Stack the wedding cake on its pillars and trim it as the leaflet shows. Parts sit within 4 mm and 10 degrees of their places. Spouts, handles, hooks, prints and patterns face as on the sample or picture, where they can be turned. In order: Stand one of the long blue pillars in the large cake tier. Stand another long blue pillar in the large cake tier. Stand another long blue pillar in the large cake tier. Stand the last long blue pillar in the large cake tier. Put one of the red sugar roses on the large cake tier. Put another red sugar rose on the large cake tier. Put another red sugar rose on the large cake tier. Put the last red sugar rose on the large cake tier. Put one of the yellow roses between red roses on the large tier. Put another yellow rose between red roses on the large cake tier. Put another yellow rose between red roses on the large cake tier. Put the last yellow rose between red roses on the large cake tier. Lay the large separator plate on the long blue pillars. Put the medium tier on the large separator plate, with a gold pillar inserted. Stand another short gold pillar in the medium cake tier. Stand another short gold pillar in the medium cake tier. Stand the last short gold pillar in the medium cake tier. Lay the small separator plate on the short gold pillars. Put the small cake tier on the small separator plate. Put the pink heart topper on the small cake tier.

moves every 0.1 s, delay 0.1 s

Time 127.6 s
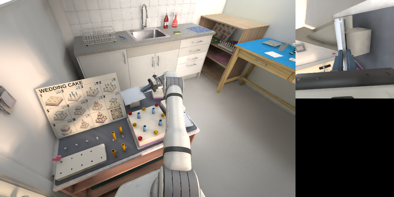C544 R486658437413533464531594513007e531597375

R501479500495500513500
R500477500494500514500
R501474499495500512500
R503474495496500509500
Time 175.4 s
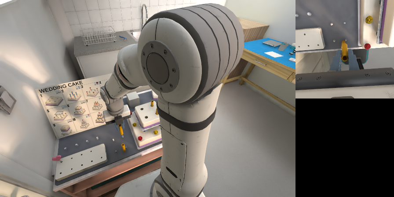C544 R468635346499600500592501539015e513516290

R527481540
R528482540
R528482541
R527484541
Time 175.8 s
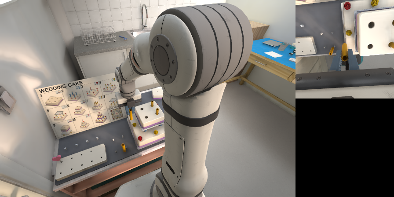C544 R480626363499600500592501539015e515517294

R526490538
R523498533
R513507520
R504514507
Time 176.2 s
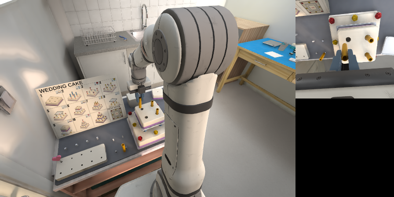C544 R490623377499600500592501539015e515518300

R500511500
hold
hold
hold
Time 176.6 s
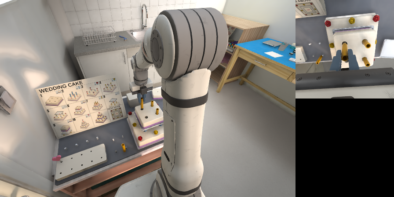C544 R491627379500600500592500539015e514519303

R499505500
R499509500
R499510500
R500509500
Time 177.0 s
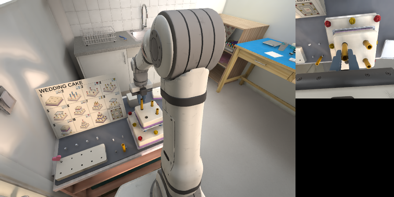C544 R491629379500600500592500539015e514519304

R500509500
R500512500
R500518500
R500523500
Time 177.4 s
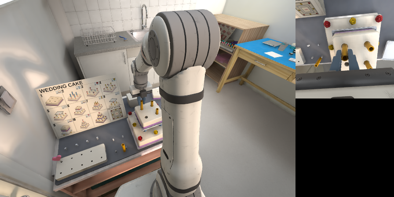C544 R490633380499600501592500539015e513520307

R500524500
R500521500
R500514499
R500509499
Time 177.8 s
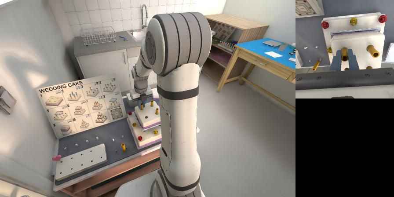C544 R490639380499600500592500539015e512521310

hold
hold
hold
R500504500
R500503500
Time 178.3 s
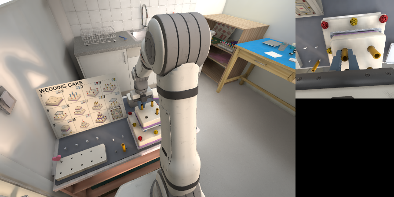C544 R490640379500600501592500539015e512522311

R500501500
R500500500499500500519
hold
hold
hold
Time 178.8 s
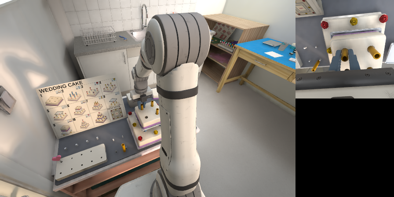C544 R491640379500600500592500539026e512522311

R500499500
hold
hold
hold
R500492499
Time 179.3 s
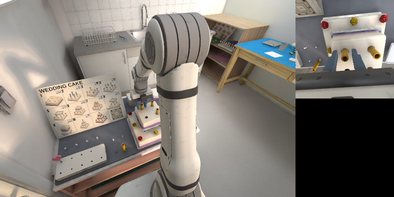C544 R490640379500600500592500539034e512522311

R500483499
R500474498
R498470495
R490478481
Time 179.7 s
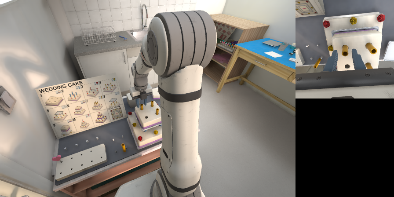C544 R490633379500600500592500539034e513520307

R481490466
R477502459
R477511458
R478516458
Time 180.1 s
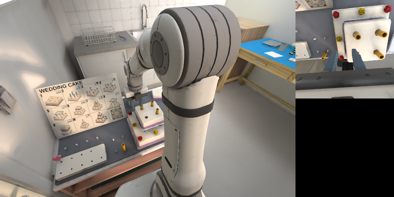C544 R484628367500600500592500539034e514517296

R478518459
R478520460
R478523461
R480528465
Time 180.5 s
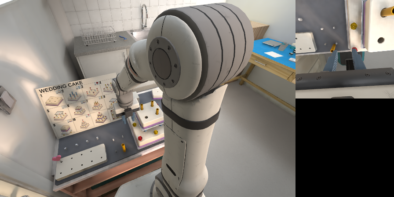C544 R474636348500600500592500539034e514516290

R483533470
R488537478
R492537485
R495530492
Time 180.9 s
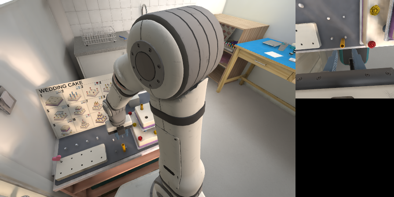C544 R467652334500600500592500539034e504519296

R498520497
R500510499
hold
hold
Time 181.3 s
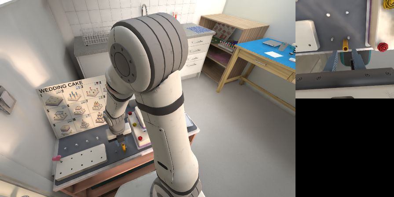C544 R466659333500600500592500539034e500520299

hold
R501507501
R501514501
R500518501
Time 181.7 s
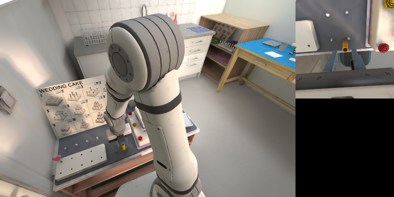C544 R466661333500600500592500539034e499521300

R500519500
R500517500
R500513500
R500507500
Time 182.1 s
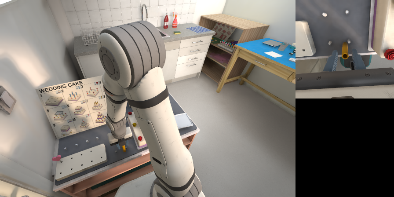C544 R466669333500600500592500539034e493524306

hold
hold
R500500500500500500477
hold
hold
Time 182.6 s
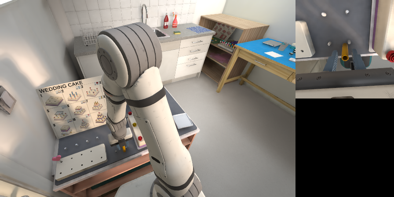C544 R466670333500600500592500539034e491525308

hold
hold
hold
hold
R500500500500500500495
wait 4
R500492500
